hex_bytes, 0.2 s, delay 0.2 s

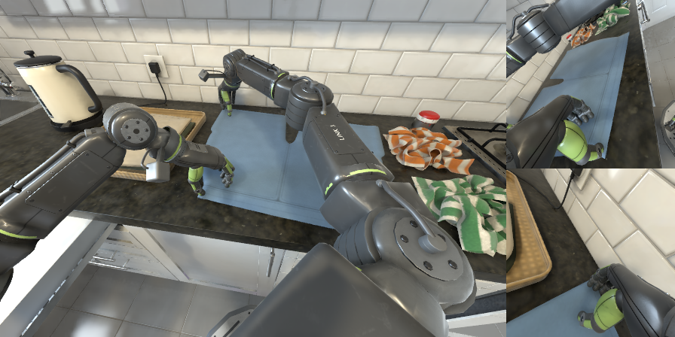R -110 347 712, 0 100 1, -42 -1 91, 47, tips 15 16 124, 21 78 125, 4 78 125, -12 79 122, -27 81 109. L -98 348 292, 0 100 0, -88 0 -47, 48, tips 15 -15 124, 21 -79 125, 4 -78 125, -12 -79 122, -27 -81 109. Base. Head -40 44. Camera 1280, 0 70 72, 100 0 0

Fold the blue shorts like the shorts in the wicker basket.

8017FF82A80080080080E8008008008008008008008008008008008008008008008028018208008008007F5800800800800800800800800800800800800800800800800800800800800
